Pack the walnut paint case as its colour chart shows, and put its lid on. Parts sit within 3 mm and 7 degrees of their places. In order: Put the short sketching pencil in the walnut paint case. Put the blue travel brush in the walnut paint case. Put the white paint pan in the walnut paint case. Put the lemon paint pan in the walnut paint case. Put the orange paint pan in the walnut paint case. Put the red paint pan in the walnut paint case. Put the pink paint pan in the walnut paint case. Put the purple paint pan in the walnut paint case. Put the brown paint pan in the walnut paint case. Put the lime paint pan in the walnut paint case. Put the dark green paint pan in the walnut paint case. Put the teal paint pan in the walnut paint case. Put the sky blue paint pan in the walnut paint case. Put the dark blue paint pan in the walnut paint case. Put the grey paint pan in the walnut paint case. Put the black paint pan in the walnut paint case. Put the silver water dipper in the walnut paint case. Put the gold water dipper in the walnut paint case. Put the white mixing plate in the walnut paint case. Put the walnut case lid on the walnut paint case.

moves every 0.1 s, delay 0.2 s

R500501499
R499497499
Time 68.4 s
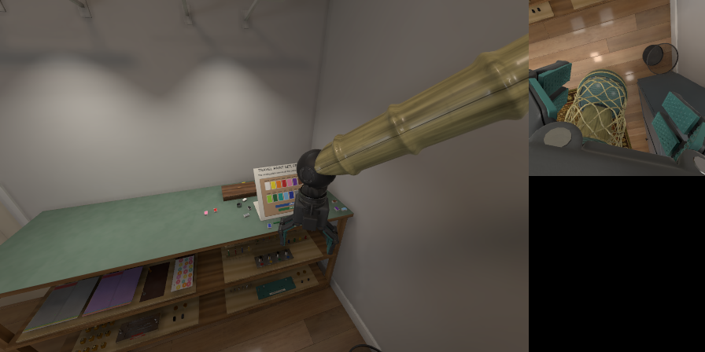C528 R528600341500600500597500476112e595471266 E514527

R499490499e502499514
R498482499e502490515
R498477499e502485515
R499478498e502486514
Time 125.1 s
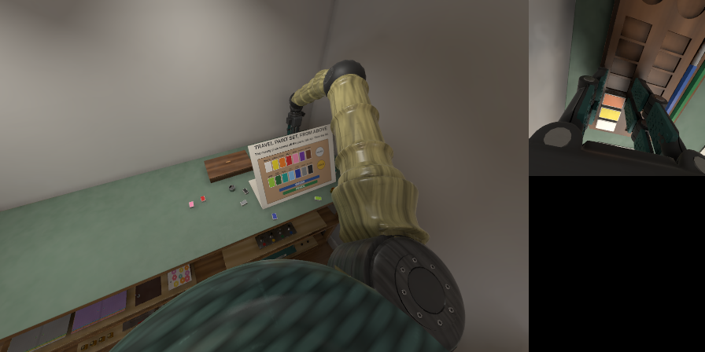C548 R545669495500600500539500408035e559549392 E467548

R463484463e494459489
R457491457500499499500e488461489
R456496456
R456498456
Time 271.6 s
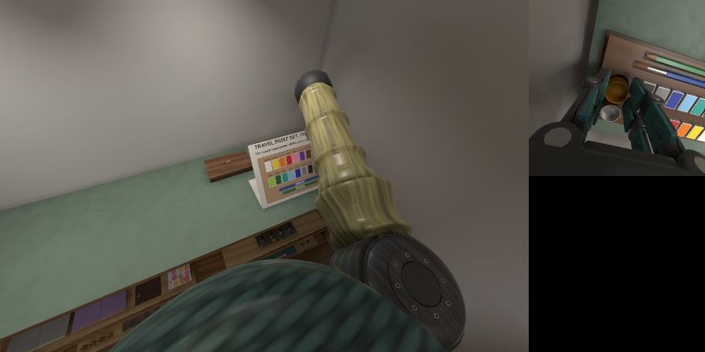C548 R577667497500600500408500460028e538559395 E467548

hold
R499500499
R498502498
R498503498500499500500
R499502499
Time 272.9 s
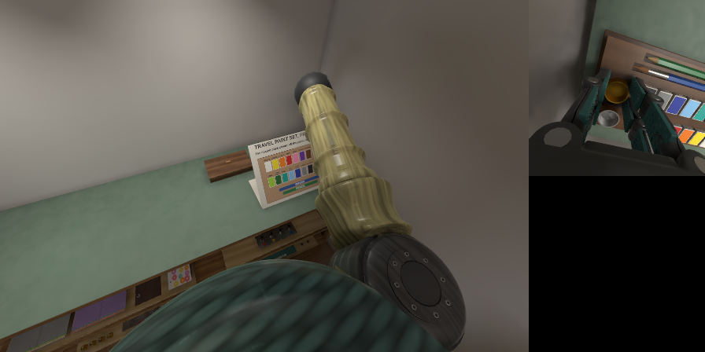C548 R576670497500600500409500459028e538561395 E467548

R500500499
R500500499500500500510
R500500499500500499506
hold
R499499500500500500500
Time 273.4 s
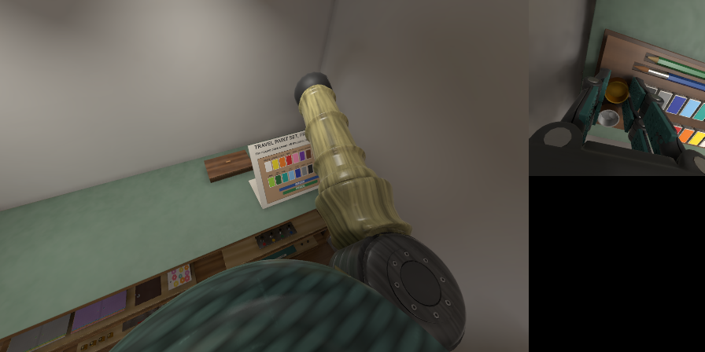C548 R576670497500600500409500459037e537561395 E467548

R500496499
R500494499
R499490499
R499486499
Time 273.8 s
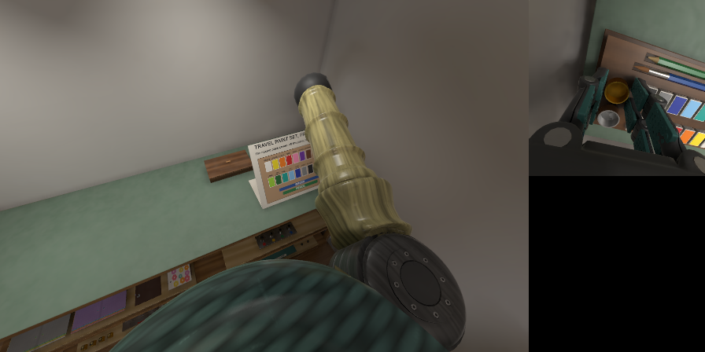C548 R576670497500600500409500459035e537560395 E467548

R491484496500497500489
R475486490500492500500
R459489484500484500500
R448492479500474500500e463469490
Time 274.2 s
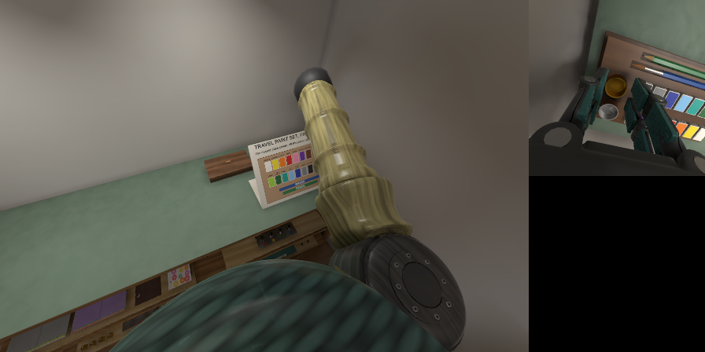C548 R574665495500600500410500456035e533553393 E467548

R444495476500468500500e465471489
R445497477499465500500
R449499479499464500500
R451500480499464500500
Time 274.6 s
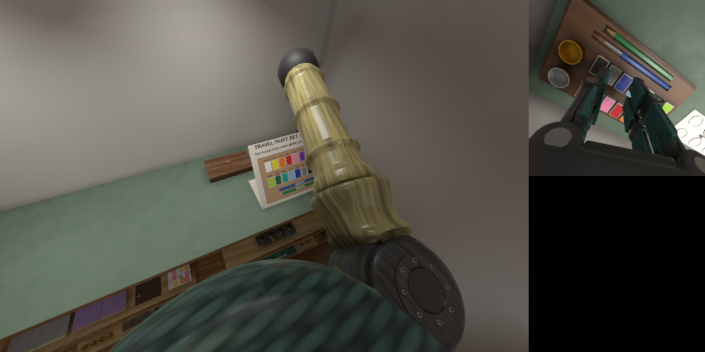C548 R552662487500600501434501425024e519540389 E467548

R450500480500463500500
R449499479500464500500
R448501478499464500500
R446503478499465500500
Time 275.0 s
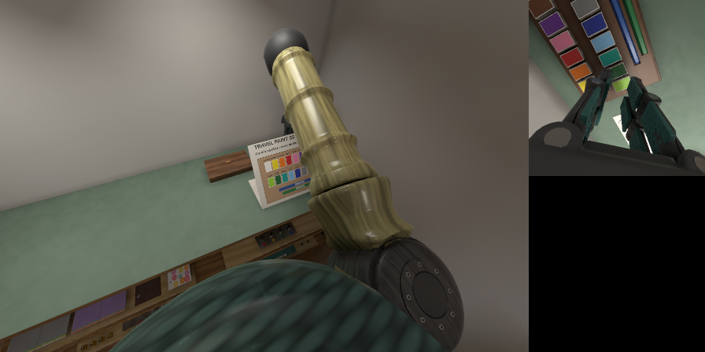C548 R531663478500600501484501401024e511530384 E467548

R448507480499470501500
R454510482500477501500
R465512486500485500500
R479514491500493500500
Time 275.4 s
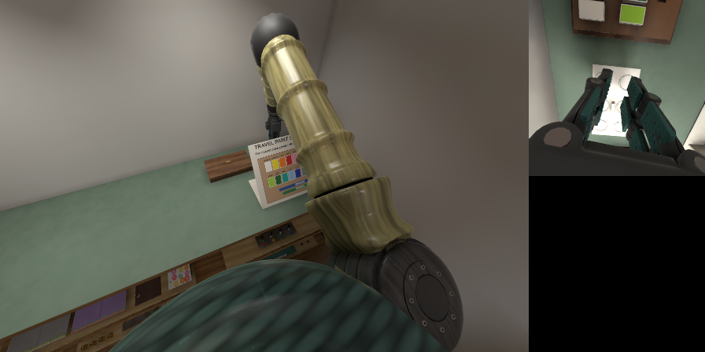C548 R509665469500600500531500405024e503526380 E467548

R490511495
R497506498
hold
hold
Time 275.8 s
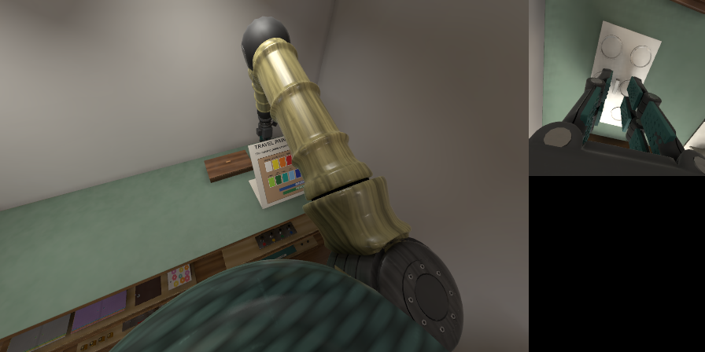C548 R500670466500600500540500409024e500528379 E467548

hold
hold
R500504500
R500509500
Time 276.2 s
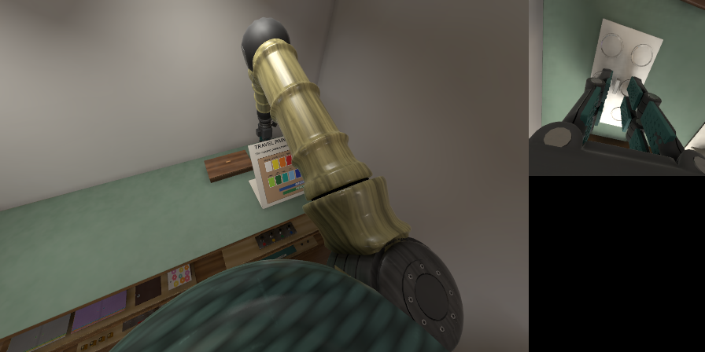C548 R500670466500600500540500408024e500528380 E467548

R499512500
R499510500
R500506499
R500503499
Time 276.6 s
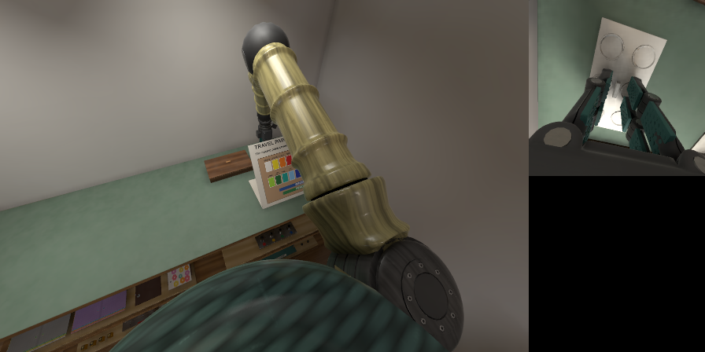C548 R500674466500600500540500408024e500532381 E467548

hold
hold
R500499500500500500476
R500499499
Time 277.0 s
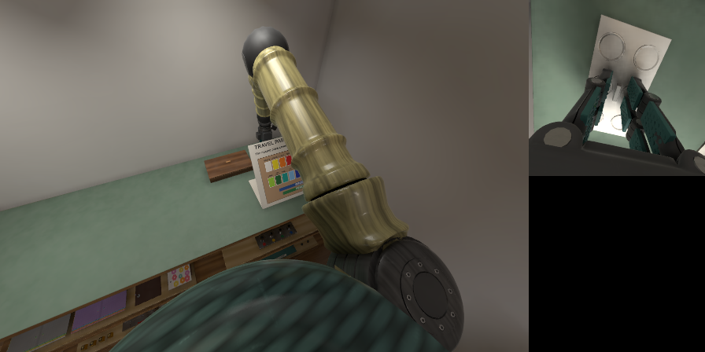C548 R500676466500600500540500408024e500532381 E467548

hold
hold
R500500500
hold
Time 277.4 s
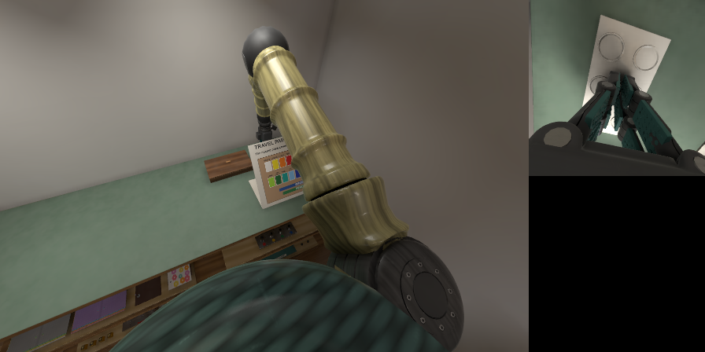C548 R500676466500600500540500408005e500532381 E467548

hold
R500495499
R501489500
R509479503
R520472506
R535474511
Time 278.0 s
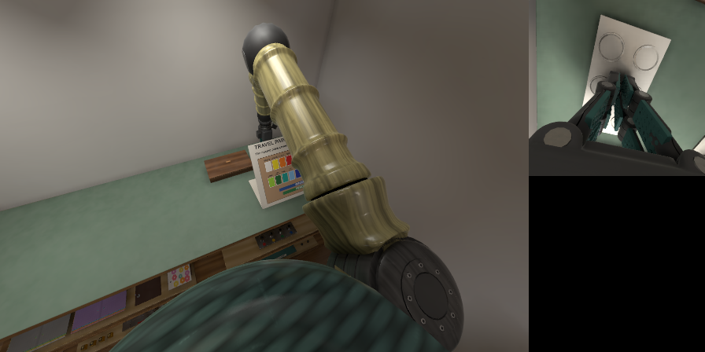C548 R502671467500600500540500408005e501529380 E467548

R549483515
R554492517
R556497518
R556499517
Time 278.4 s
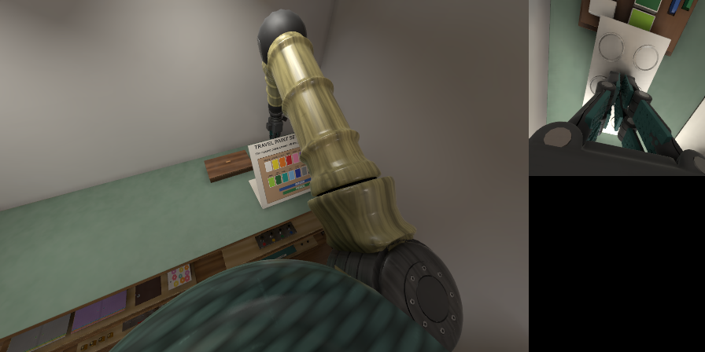C548 R520663473500600500540500408005e514526383 E467548

R554500516
R548502514
R541504513
R529505509
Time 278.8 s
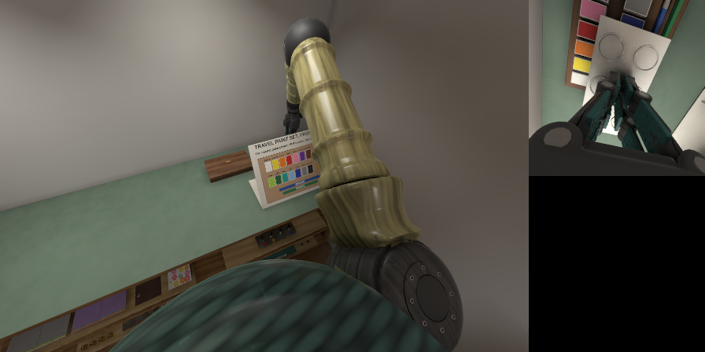C548 R543664480500600500540500408005e529530387 E467548

R519505505500501500500
R508503502
hold
hold
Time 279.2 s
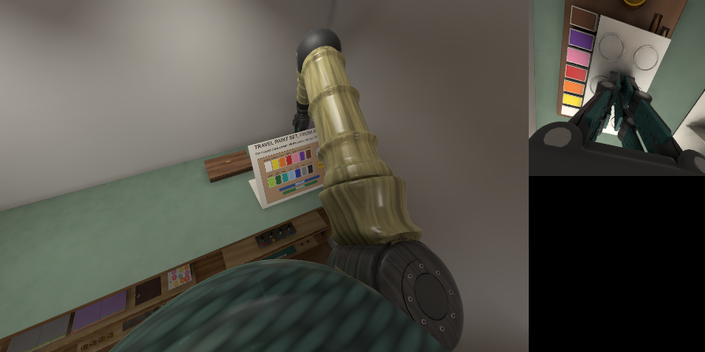C548 R553666483500600500539500408005e535535389 E467548

hold
hold
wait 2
R499498499
hold
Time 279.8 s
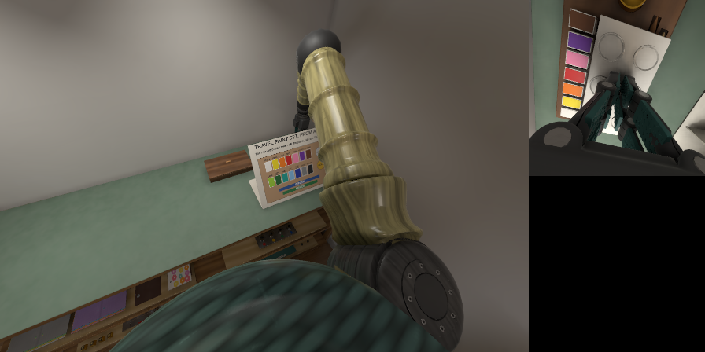C548 R553666483500600500539500408005e535535389 E467548

hold
hold
R497500506
R494500513
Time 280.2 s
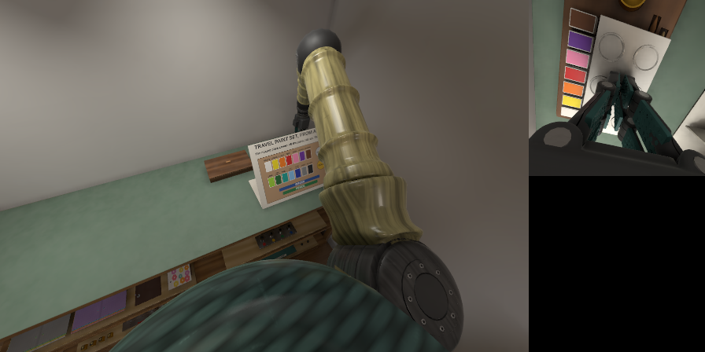C548 R553666483500600500539500408005e534534389 E467548

R492501517
R492502516
R494504512501499500500
R497505506
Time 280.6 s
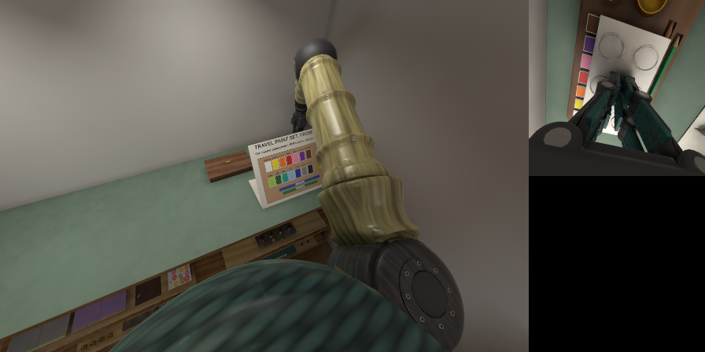C548 R550667489500600499539500408005e533541391 E467548

R498504502
R499503500
hold
hold
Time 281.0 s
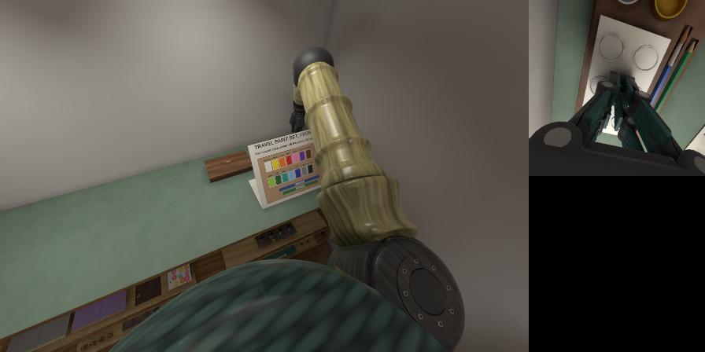C548 R549669491500600500540500408005e533544392 E467548

hold
R500499499500500500512
hold
hold
hold
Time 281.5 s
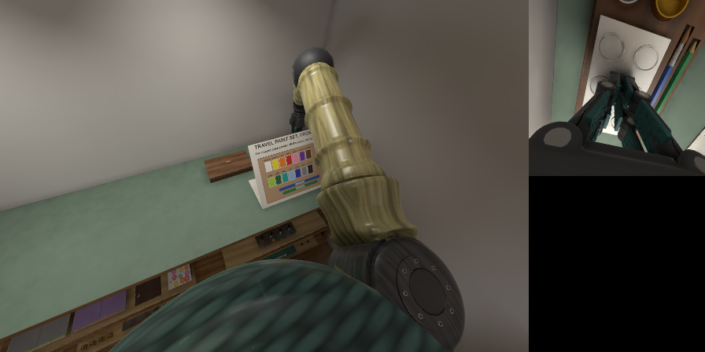C548 R549669491500600500540500408010e533544392 E467548

R499496499
R499491499
R494482496500500500510
R484474490
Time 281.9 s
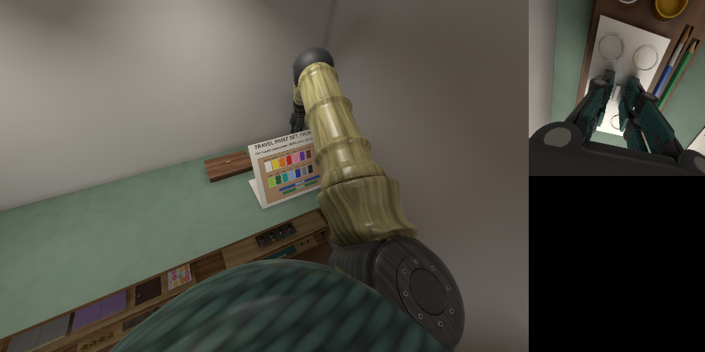C548 R549668491500600500540500408018e533543391 E467548

R470472483
R456479474
R448487469
R445494467
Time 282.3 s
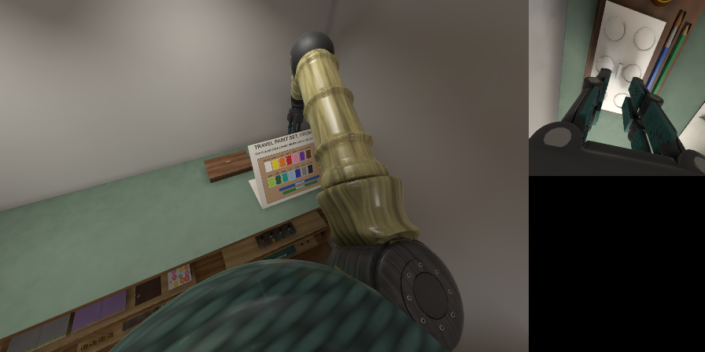C548 R540658486499600501540501408028e525530387 E467548

R445497467
R445499468
R445499468
R445499467
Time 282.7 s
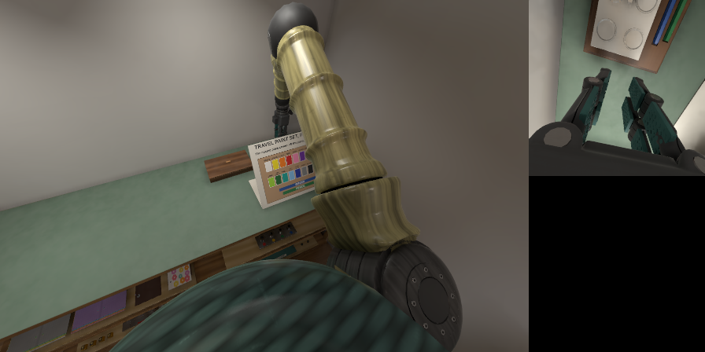C548 R517656472500600501540501408028e510520379 E467548

R445499467
R446500468
R446499468
R445499468
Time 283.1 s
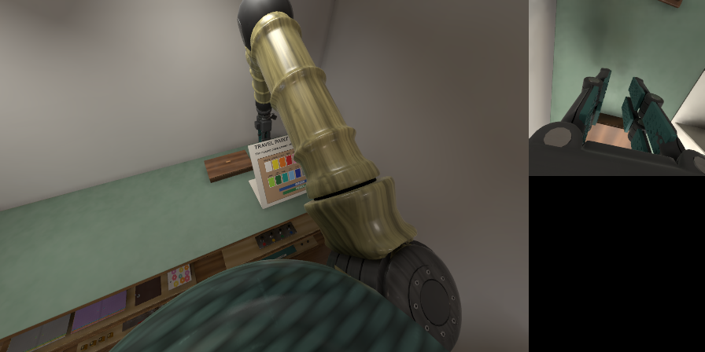C548 R493656458500600501540501408028e494514370 E467548

R445500467
R446502467
R450503470
R455503474
